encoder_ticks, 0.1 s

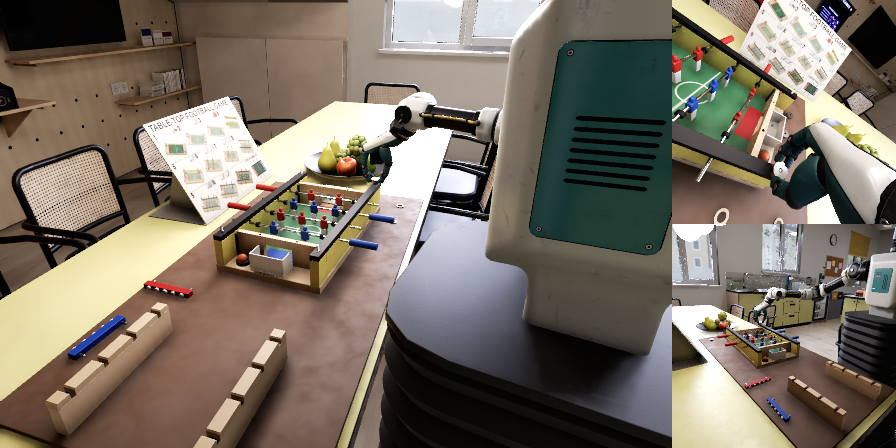R joints 6 63 84 64 -54 -3, 462 -585 868, 0 0 -100, 100 -5 0, 18, tips 16 28 123, 23 60 125, 6 60 125, -10 40 62, -21 40 56. Torso joints 335. Base. Camera 30 463 1286, 42 -79 -45, -88 -47 0
2120,2762,3007,2777,1432,2016,18,16,28,123,23,60,125,6,60,125,-10,40,62,-21,40,56,335,0,0,2048

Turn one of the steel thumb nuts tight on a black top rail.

2105,2763,3022,2735,1439,2089,2,16,39,120,22,48,122,6,51,122,-10,40,59,-21,40,54,335,0,0,2048
